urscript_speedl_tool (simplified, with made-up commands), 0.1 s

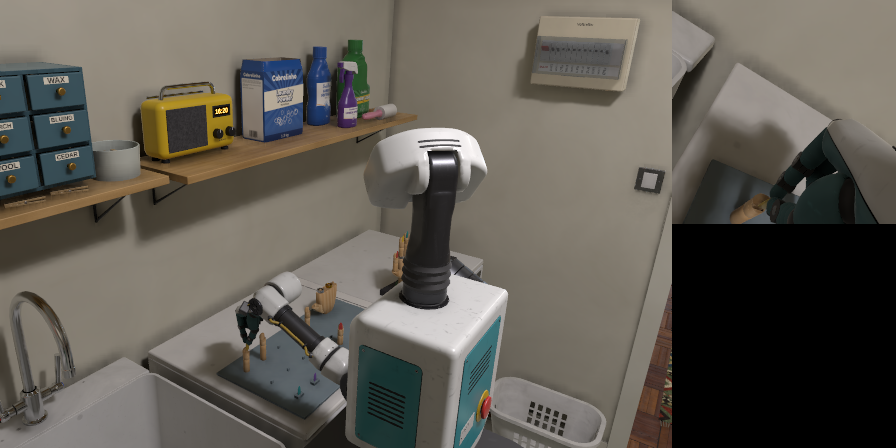R -212 802 1247, -9 100 3, -73 -8 68, 0, tips 15 39 124, 17 51 125, 7 45 63, -10 42 56, -22 42 51. Base. Camera 1761, 1 35 94, 100 -3 0

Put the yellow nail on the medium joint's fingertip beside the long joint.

speedl(in_tool([0.003, 0.005, 0.033, 0.00, 0.00, 0.00]), a=5)
rq_move(255)
set_thumb([0.000, 0.000, 0.000])
set_index([0.000, 0.000, 0.000])
set_middle([0.000, 0.000, 0.000])
set_ring([0.000, 0.000, 0.000])
set_little([0.000, 0.000, 0.000])
set_base([0.000, 0.000, 0.00])
